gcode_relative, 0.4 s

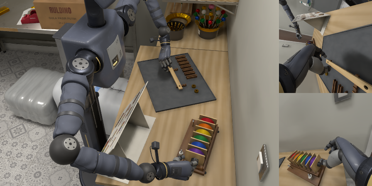R 537 -277 188, 15 80 -58, 98 -6 17, 22, tips 15 21 124, 15 73 125, 6 44 74, -10 40 66, -21 39 59. L 276 372 103, 46 -8 -88, 14 99 -1, 20, tips 15 -23 124, 15 -71 126, 6 -44 74, -10 -40 66, -22 -39 60. Base. Camera 595 -914 1170, -27 67 -69, 94 33 -4

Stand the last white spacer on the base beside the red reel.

T1 G91 G1 X0.0 Y0.0 Z0.0 A0.0 B0.0 C0.0 S21.8
T2 G91 G1 X-30.3 Y77.5 Z0.5 A0.3 B0.1 C3.9 S19.4
